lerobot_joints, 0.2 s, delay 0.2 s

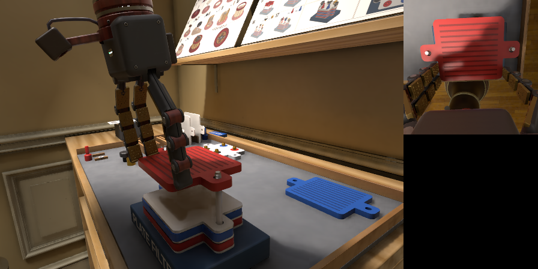R joints 1 -1 68 101 16 5 -26, 417 -2 139, 13 2 -99, 16 -99 0, 119. Torso joints 426. Camera 350 -313 252, 38 90 -23, 92 -39 -4
{"j1.pos": 1.4, "j2.pos": -1.2, "j3.pos": 68.2, "j4.pos": 100.6, "j5.pos": 15.8, "j6.pos": 4.8, "j7.pos": -26.0, "grip.pos": 90, "t1.pos": 426.3}

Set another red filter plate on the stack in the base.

{"j1.pos": 1.3, "j2.pos": -1.4, "j3.pos": 69.5, "j4.pos": 99.6, "j5.pos": 16.5, "j6.pos": 4.5, "j7.pos": -26.6, "grip.pos": 83, "t1.pos": 426.3}
